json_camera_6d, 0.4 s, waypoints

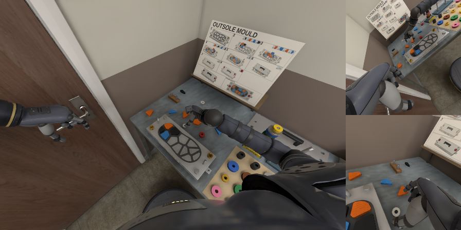R 83 19 691, -41 50 76, 13 -80 59, 49, tips 15 3 124, 15 91 126, 7 43 75, -10 40 66, -22 39 59. L -340 61 418, 0 61 79, -77 51 -40, 40, tips 15 -9 124, 15 -85 125, 6 -43 74, -10 -40 66, -22 -39 60. Base. Head -14 52. Camera 630, 0 -61 -79
{"right": {"position": [0.083, 0.019, 0.691], "rotation": [-0.901, -0.344, -0.264, 0.132, -0.797, 0.590], "gripper": 0.049, "thumb": [0.015, 0.003, 0.124], "index": [0.015, 0.091, 0.126], "middle": [0.007, 0.043, 0.075], "ring": [-0.010, 0.040, 0.066], "little": [-0.022, 0.039, 0.059]}, "left": {"position": [-0.340, 0.061, 0.418], "rotation": [0.643, 0.607, -0.467, -0.766, 0.507, -0.396], "gripper": 0.040, "thumb": [0.015, -0.009, 0.124], "index": [0.015, -0.085, 0.125], "middle": [0.006, -0.043, 0.074], "ring": [-0.010, -0.040, 0.066], "little": [-0.022, -0.039, 0.060]}, "base": [0.000, 0.000, 0.000], "head": [-0.248, 0.908]}

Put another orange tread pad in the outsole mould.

{"right": {"position": [0.116, 0.016, 0.697], "rotation": [-0.701, -0.711, -0.052, 0.613, -0.639, 0.466], "gripper": 0.049, "thumb": [0.015, 0.003, 0.124], "index": [0.015, 0.091, 0.126], "middle": [0.007, 0.043, 0.074], "ring": [-0.010, 0.040, 0.065], "little": [-0.021, 0.039, 0.059]}, "left": {"position": [-0.340, 0.061, 0.418], "rotation": [0.643, 0.607, -0.467, -0.766, 0.507, -0.396], "gripper": 0.041, "thumb": [0.015, -0.009, 0.124], "index": [0.015, -0.085, 0.125], "middle": [0.006, -0.044, 0.074], "ring": [-0.009, -0.040, 0.065], "little": [-0.022, -0.039, 0.060]}, "base": [0.000, 0.000, 0.000], "head": [-0.247, 0.908]}
